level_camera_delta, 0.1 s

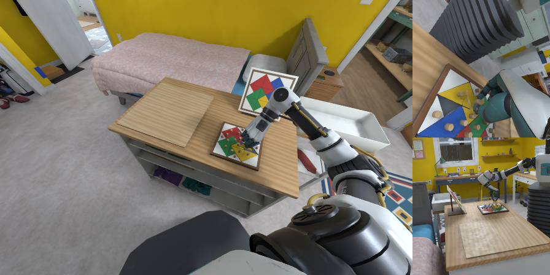R 211 504 365, -22 97 14, -52 0 -85, 1, tips 15 35 124, 16 60 125, 7 43 71, -10 40 64, -22 40 58. Base. Camera 579, 3 79 62, 100 -4 0

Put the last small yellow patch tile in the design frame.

R500500500500500500499t500502500i500498500m500500500r500500500l500500500 B492482514
